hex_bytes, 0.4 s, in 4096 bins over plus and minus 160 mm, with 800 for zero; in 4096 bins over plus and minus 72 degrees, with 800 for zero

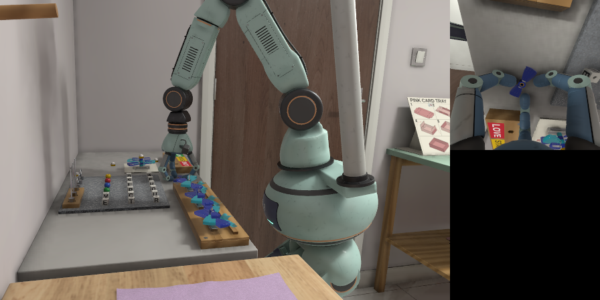R -138 315 1101, 0 100 0, -99 0 12, 32, tips 0 -24 132, 21 12 132, -20 12 132. Base. Camera 314, 1 19 98, 100 -4 0

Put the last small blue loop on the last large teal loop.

801800804800800800D7580084C7FB7C97E580B8377E580B800800800
